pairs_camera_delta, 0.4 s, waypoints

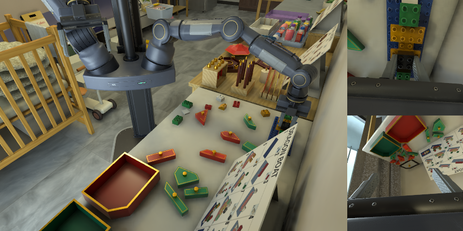R -254 -197 665, 20 98 0, 96 -19 19, 110. L 459 37 916, 3 78 63, 87 29 -40, 30. Base. Camera 692, -3 -78 -63

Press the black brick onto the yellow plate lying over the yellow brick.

R: position x=-1 y=+0 z=+0 | L: position x=-1 y=+11 z=+10 grip=-30 | base forward=+0 left=+0 turn_left=+0.0
